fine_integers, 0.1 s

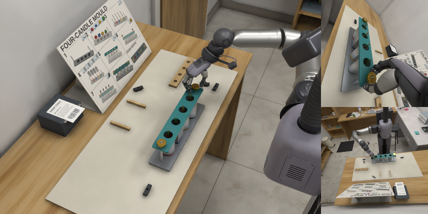R 437 -222 123, -1 -1 -100, 68 73 -1, 33, tips 12 16 105, 19 62 105, 5 62 106, -8 35 50. Base. Camera 123 739 1063, 30 -63 -72, -90 -43 0
43745,-22248,12309,-11448,-29193,193,3300,1230,1642,10474,1936,6209,10548,463,6197,10579,-808,3459,4982,0,0,0

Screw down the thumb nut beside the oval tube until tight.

43830,-22188,12385,-2479,-31295,17,3292,1238,1601,10475,1935,6223,10548,461,6148,10573,-808,3402,5430,0,-3,-4
